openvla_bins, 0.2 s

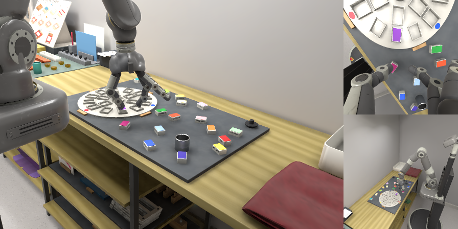R -140 -42 1049, 1 90 44, 95 -15 29, 38, tips 0 -32 176, 30 123 159, 0 30 178, -30 123 159. Base. Camera 492, 4 -91 -41

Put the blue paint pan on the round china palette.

144 142 97 128 124 127 66 128 128 128 128 128 127 128 128 128 128 128 127 128 128 128
